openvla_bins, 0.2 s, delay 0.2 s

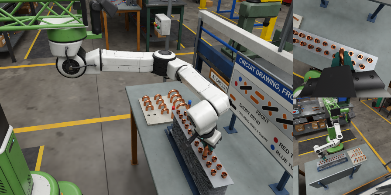R 242 185 879, 32 57 75, 68 41 -60, 15. Base. Camera 856, 2 -84 -55

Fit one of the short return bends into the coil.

129 128 130 128 128 127 0 128 128 128
